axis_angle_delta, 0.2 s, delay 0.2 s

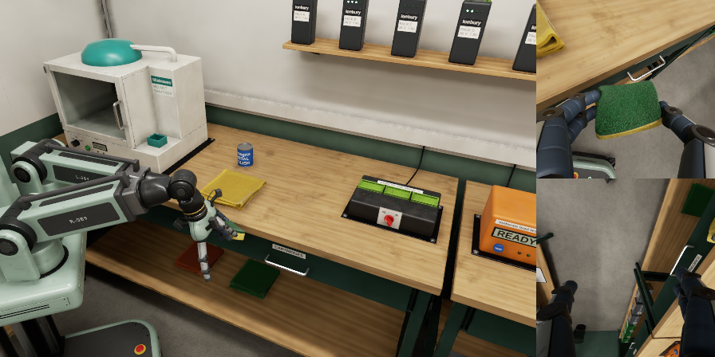R 514 -313 1049, 26 -7 -96, 53 85 7, 126, tips 0 -75 146, 12 74 147, -12 74 147. L 603 -71 937, 62 -5 -78, 15 -97 18, 75, tips 0 50 145, 12 -42 147, -12 -42 147. Camera 383 -1127 1821, 28 80 -54, 95 -32 0

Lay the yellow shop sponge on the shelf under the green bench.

right position: 0.0 0.0 0.0
left position: -2.9 -2.7 -10.1; rotation: -0.35 0.54 -0.76 8.7; gripper: 6.0; thumb: 0.0 -0.4 0.0; index: 0.0 0.3 0.0; middle: 0.0 0.4 0.0
